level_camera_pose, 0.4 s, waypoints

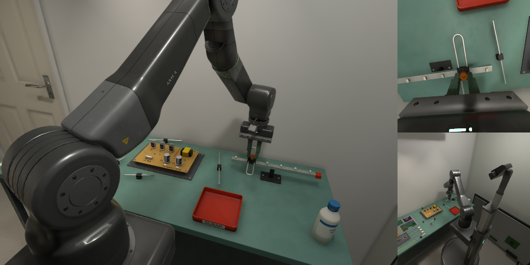R 215 462 697, 0 100 0, -93 0 36, 18. Base. Camera 549, 1 47 88, 100 -3 0
R554616424500600500407500536018 B500500500

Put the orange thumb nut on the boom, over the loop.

R553616424500600499406500535034
